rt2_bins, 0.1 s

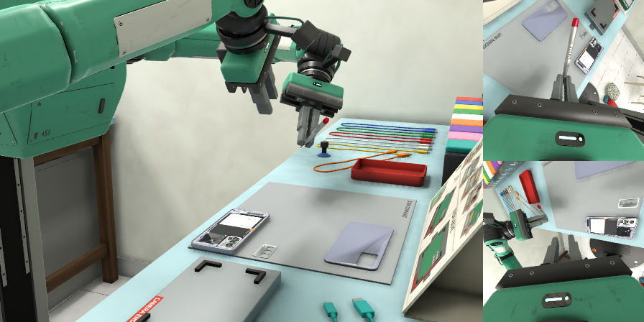R 530 -32 216, 0 65 -76, 0 -76 -65, 20. L 541 150 118, 9 -65 -76, -84 -46 30, 5. Base. Camera 807 -786 337, -38 89 -26, 92 39 0

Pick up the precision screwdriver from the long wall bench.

0 128 128 128 128 128 128 209 127 115 128 124 116 112 255 128 128 128
